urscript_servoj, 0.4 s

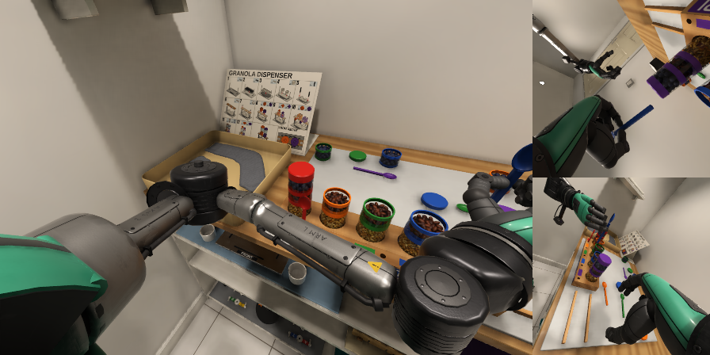R joints 95 78 -73 78 134 -83 -65, 496 -388 213, 8 24 -97, 36 90 25, 69, tips 15 5 124, 24 89 125, 6 89 126, -10 40 66, -21 40 59. L joints 78 19 -85 129 -19 -74 -13, 455 -115 263, 99 9 13, -9 100 -2, 0, tips 17 -35 106, 19 -55 108, 6 -43 70, -10 -41 63, -22 -40 57. Torso joints 235. Base. Head 29 31. Camera 139 43 439, 67 41 -61, 48 -88 -7
servoj([1.6610, 1.3601, -1.2704, 1.3590, 2.3392, -1.4548, -1.1401]) # right
rq_move(72) # right
set_thumb([0.015, 0.005, 0.124]) # right
set_index([0.024, 0.089, 0.125]) # right
set_middle([0.006, 0.089, 0.126]) # right
set_ring([-0.010, 0.040, 0.066]) # right
set_little([-0.021, 0.040, 0.059]) # right
servoj([1.3692, 0.3362, -1.4762, 2.2436, -0.3325, -1.2940, -0.2200]) # left
rq_move(255) # left
set_thumb([0.017, -0.035, 0.106]) # left
set_index([0.019, -0.055, 0.108]) # left
set_middle([0.006, -0.043, 0.070]) # left
set_ring([-0.010, -0.041, 0.063]) # left
set_little([-0.022, -0.040, 0.057]) # left
set_torso([0.235])
set_base([0.000, 0.000, 0.0000])
set_head([0.5008, 0.5436])

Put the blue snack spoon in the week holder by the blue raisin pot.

set_thumb([0.015, 0.004, 0.124]) # right
set_middle([0.007, 0.089, 0.126]) # right
servoj([1.2416, 0.3607, -1.6553, 2.1536, -0.6077, -1.2416, -0.0641]) # left
rq_move(254) # left
set_thumb([0.017, -0.037, 0.105]) # left
set_index([0.019, -0.054, 0.107]) # left
set_middle([0.006, -0.043, 0.071]) # left
set_base([0.000, 0.000, 0.0001])
